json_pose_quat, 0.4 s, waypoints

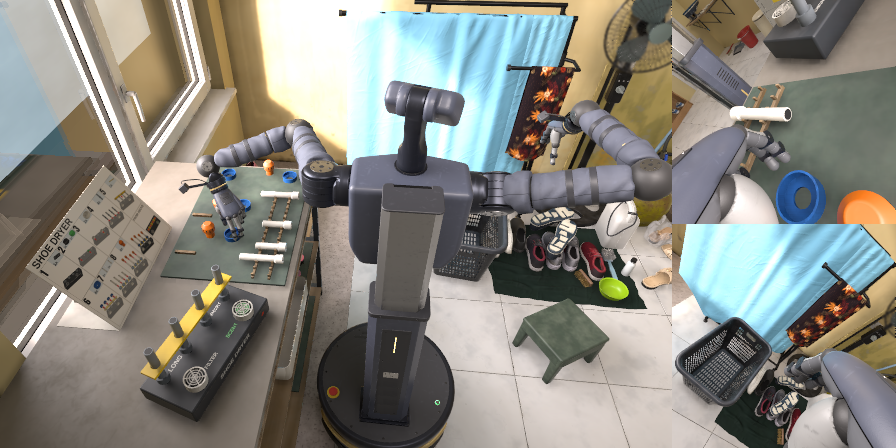R 411 -460 262, 0 0 -100, 100 0 0, 96, tips 15 -12 123, 21 106 124, 4 106 125, -13 107 122, -28 104 102. L 174 558 46, 0 0 -100, 70 71 0, 68, tips 15 -5 124, 24 -88 126, 6 -88 125, -10 -40 66, -21 -39 60. Base. Camera -861 75 1113, 71 9 -70, 11 -99 -1
{"right": {"position": [0.411, -0.460, 0.262], "rotation": [0.000, -0.707, -0.707, 0.000], "gripper": 0.096, "thumb": [0.015, -0.012, 0.123], "index": [0.021, 0.106, 0.124], "middle": [0.004, 0.106, 0.125], "ring": [-0.013, 0.107, 0.122], "little": [-0.028, 0.104, 0.102]}, "left": {"position": [0.174, 0.558, 0.046], "rotation": [0.000, -0.381, -0.925, 0.000], "gripper": 0.068, "thumb": [0.015, -0.005, 0.124], "index": [0.024, -0.088, 0.126], "middle": [0.006, -0.088, 0.125], "ring": [-0.010, -0.040, 0.066], "little": [-0.021, -0.039, 0.060]}, "base": [0.000, 0.000, 0.000]}

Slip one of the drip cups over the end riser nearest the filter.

{"right": {"position": [0.411, -0.459, 0.262]}, "left": {"position": [0.174, 0.558, 0.028], "gripper": 0.053, "thumb": [0.015, -0.010, 0.124], "index": [0.024, -0.085, 0.126], "middle": [0.006, -0.083, 0.125], "ring": [-0.010, -0.041, 0.065]}}
